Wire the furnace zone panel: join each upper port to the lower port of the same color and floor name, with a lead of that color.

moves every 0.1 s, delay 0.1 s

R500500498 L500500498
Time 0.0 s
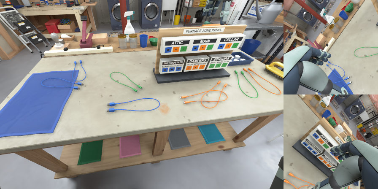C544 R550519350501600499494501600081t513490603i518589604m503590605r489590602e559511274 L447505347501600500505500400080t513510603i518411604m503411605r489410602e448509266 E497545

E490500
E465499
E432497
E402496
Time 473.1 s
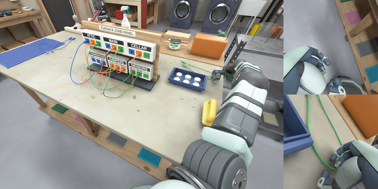C546 R617625409490600502511500599013t514522591i515557591m505537562r492534556e586562323 L372582260575557533565428476019t514483590i514438591m505463562r492466555e411514197 E463546

R500498498
hold
hold
hold
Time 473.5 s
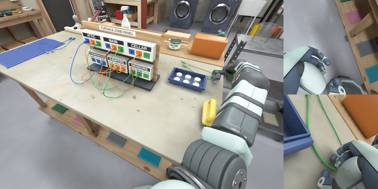C546 R617625408490599501511500599012t514522591i515557591m505537562r492534556e586562323 L372582260575557533565428476019t514483590i514438591m505463562r492466555e411514197 E463546

Rt500499500
hold
Rt501503500i500497501
R499499499t500505500i500496501
Rt500505500i500495500
Ri500495500
Ri501495500
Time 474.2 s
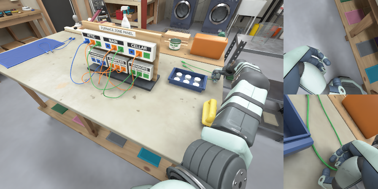C546 R617625409490600502511500599007t514526591i515554592m505537562r492534556e586562323 L372582260575557533565428476019t514483590i514438591m505463562r492466555e411514197 E463546

Ri501495500
R500499498t501502500i501495500
Rt500502500i500495500
R500500498t500503500i500495500
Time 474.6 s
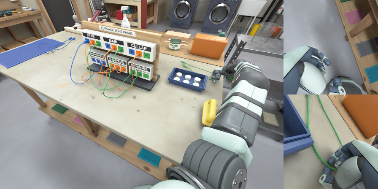C546 R617625409490600502511500599002t514528591i516548592m505537562r492534556e586562323 L372582260575557533565428476019t514483590i514438591m505463562r492466555e411514197 E463546

Rt500504500i501495499
R500501498t500504500i501495499
Rt500504500i501495499
Rt500504500i500495498
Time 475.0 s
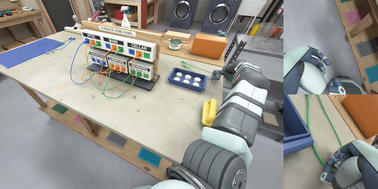C545 R617625409490600502511499599000t515531591i516543592m505537562r492534556e586562323 L372582260575557533565428476019t514483590i514438591m505463562r492466555e411514197 E463546

Rt500501499i500497498r500500499
R500501499t500505497i501495496m500500499r500500498
Rt501507496i502493495m500500497r500500497
Rt501508496i502492495
